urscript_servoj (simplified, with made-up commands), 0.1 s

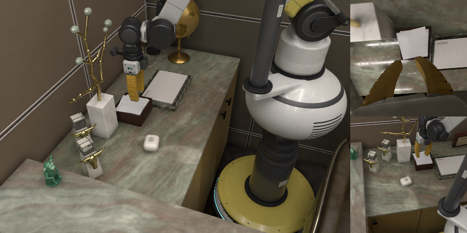R joints -64 51 151 0 90 10, 274 500 134, 0 0 -100, 81 -58 0, 38. Torso joints 103. Camera -666 731 862, 70 -29 -66, -38 -93 0
servoj([-1.1167, 0.8841, 2.6361, 0.0019, 1.5719, 0.1688])
rq_move(168)
set_torso([0.103])

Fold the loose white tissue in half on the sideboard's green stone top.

servoj([-1.0924, 0.9649, 2.6339, 0.0019, 1.5719, 0.1359])
rq_move(169)
